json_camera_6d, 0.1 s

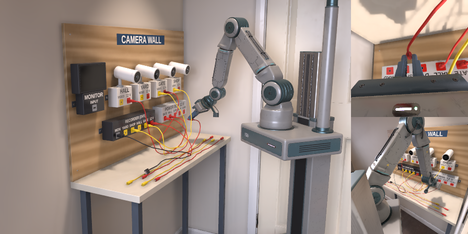R 89 1 2096, -60 57 56, -60 15 -79, 11. Base. Camera 542, 0 -98 -19
{"arm": {"position": [0.089, 0.001, 2.096], "rotation": [0.536, 0.806, -0.250, -0.596, 0.152, -0.788], "gripper": 0.011}, "base": [0.000, 0.000, 0.000]}

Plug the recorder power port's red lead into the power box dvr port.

{"arm": {"position": [0.063, -0.010, 2.090], "rotation": [0.584, 0.790, -0.185, -0.487, 0.158, -0.859], "gripper": 0.000}, "base": [0.000, 0.000, 0.000]}
